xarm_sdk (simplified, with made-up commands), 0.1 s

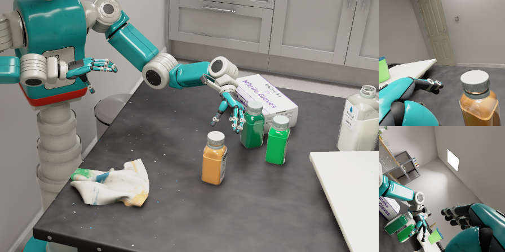R 316 36 224, 20 68 -71, 13 70 71, 63, tips 10 -8 81, 14 69 82, 3 70 83, -8 70 80, -19 69 68. L 489 281 120, 35 -58 -73, -93 -27 -24, 63, tips 10 8 81, 16 -69 82, 4 -70 83, -6 -27 43, -14 -25 39. Camera 1472 -399 888, -72 43 -54, 49 87 3
right.set_servo_cartesian([316.4, 36.4, 224.1, 134.9, 3.0, 166.5])
right.set_gripper_position(850)
right.move_thumb(9.9, -7.6, 81.3)
right.move_index(13.9, 69.4, 82.1)
right.move_middle(2.6, 69.9, 82.7)
right.move_ring(-8.3, 70.1, 80.3)
right.move_little(-18.6, 68.7, 67.6)
left.set_servo_cartesian([488.9, 280.8, 119.8, -161.9, -39.5, -85.8])
left.set_gripper_position(850)
left.move_thumb(9.7, 7.8, 81.2)
left.move_index(15.7, -69.2, 82.3)
left.move_middle(4.2, -69.5, 82.6)
left.move_ring(-6.3, -26.8, 43.4)
left.move_little(-14.5, -25.4, 38.8)

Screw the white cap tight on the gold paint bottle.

right.set_servo_cartesian([313.9, 29.1, 214.0, 137.1, -21.5, 156.5])
left.set_servo_cartesian([489.6, 280.8, 107.6, -162.7, -49.1, -80.7])
left.move_thumb(9.7, 7.8, 80.9)
left.move_index(15.7, -69.6, 82.5)
left.move_middle(4.2, -69.2, 82.6)
left.move_ring(-6.3, -26.9, 43.7)
left.move_little(-14.4, -25.4, 38.9)
